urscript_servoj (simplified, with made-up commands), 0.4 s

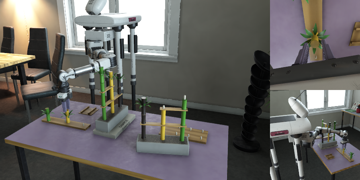R joints -58 91 96 86 88 84 47, 793 144 116, 0 0 -100, -97 -25 0, 35. Torso joints 684. Base. Camera 1838 1179 761, -84 -42 -35, -45 89 -1
servoj([-1.0059, 1.5888, 1.6793, 1.5092, 1.5437, 1.4635, 0.8148])
rq_move(173)
set_torso([0.684])
set_base([0.000, 0.000, 0.0000])

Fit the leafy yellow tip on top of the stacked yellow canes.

servoj([-1.0016, 1.5699, 1.6981, 1.5016, 1.5618, 1.4428, 0.8161])
set_base([0.000, 0.000, 0.0001])
